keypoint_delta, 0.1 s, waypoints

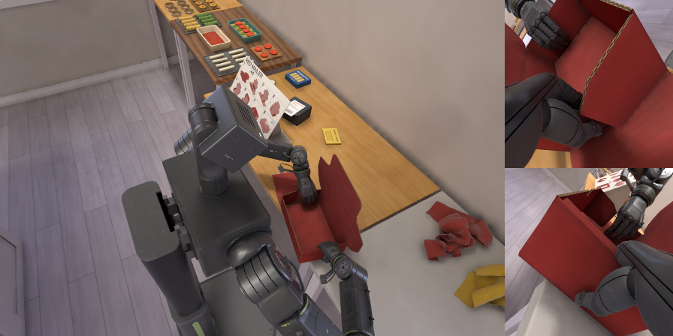R 262 1042 460, -4 98 19, -25 -20 95, 4, tips 13 31 104, 16 47 103, 3 47 104, -11 47 101, -25 51 91. L 223 1044 704, 12 99 3, -26 0 97, 0, tips 12 -33 104, 17 -41 104, 4 -43 105, -10 -45 102, -23 -46 91. Base. Camera 1884, 1 77 64, 100 -1 0

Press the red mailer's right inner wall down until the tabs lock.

R499514501501501487500501496t500499500i500503500m500503500r500502500l500502500 L499498501499501500499501500t508464478i499517491m501514492r501504499l500500500 B500500500
